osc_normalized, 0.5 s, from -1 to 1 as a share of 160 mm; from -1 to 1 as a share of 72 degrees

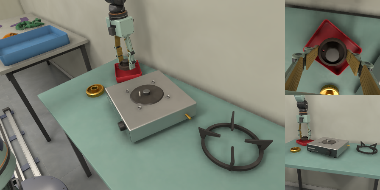R 808 -13 73, 0 1 -100, -2 -100 -1, 90. Camera 278 -829 565, 48 64 -60, 75 -66 -11

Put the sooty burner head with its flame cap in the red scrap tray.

[-0.011, 0.004, -0.212, 0.000, 0.000, 0.000, 0.07]
